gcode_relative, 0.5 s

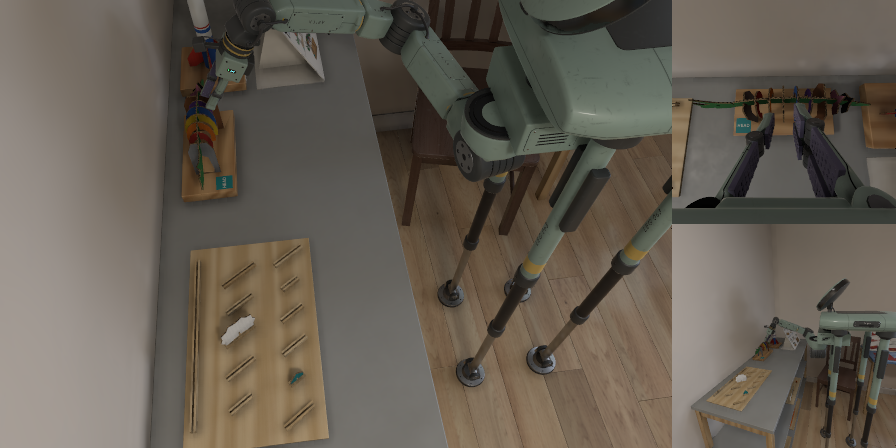R 789 -250 201, 51 1 -86, 0 -100 -1, 24. Base. Camera 596 688 1065, -4 -55 -84, -99 11 -2

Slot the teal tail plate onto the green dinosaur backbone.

G91 G1 X-24.9 Y114.7 Z-8.8 A0.1 B0.4 C1.6 S24.0
